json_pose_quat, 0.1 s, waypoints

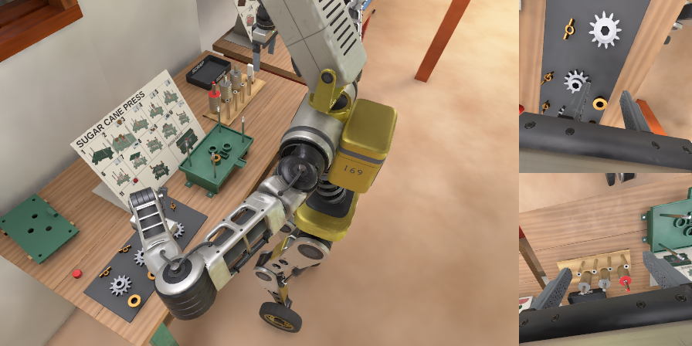R 330 -319 306, 0 0 -100, 5 100 0, 110. L 358 349 103, 1 0 -100, -100 0 -1, 48. Base. Camera -20 646 975, 20 -58 -79, -92 -38 5
{"right": {"position": [0.330, -0.319, 0.306], "rotation": [0.001, 0.026, 1.000, 0.002], "gripper": 0.110}, "left": {"position": [0.358, 0.349, 0.103], "rotation": [0.000, -0.709, 0.705, -0.003], "gripper": 0.048}, "base": [0.000, 0.000, 0.000]}

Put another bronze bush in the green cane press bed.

{"right": {"position": [0.330, -0.320, 0.306]}, "left": {"position": [0.360, 0.404, 0.074], "rotation": [0.003, -0.704, 0.710, -0.003]}}
